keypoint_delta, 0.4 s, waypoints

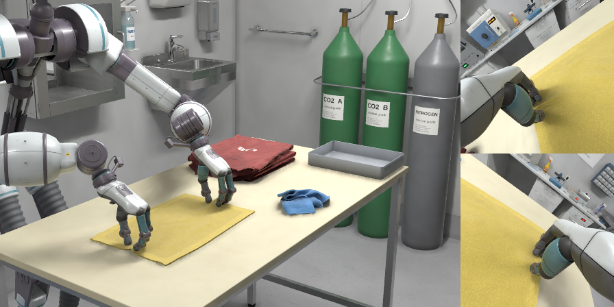R -257 740 1620, 3 100 -3, 82 -4 -57, 22, tips 21 35 154, 30 76 155, 6 79 154. L -47 741 1934, 2 100 -1, -83 2 56, 23, tips 21 -33 153, 30 -77 155, 6 -76 154. Base. Camera 764, 0 29 96, 100 0 0

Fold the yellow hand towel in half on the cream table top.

R501504499513500491487501509t500509499i500491499m500494500 L501505500514500491486500509t500491500i500510500m500508500 B500500500
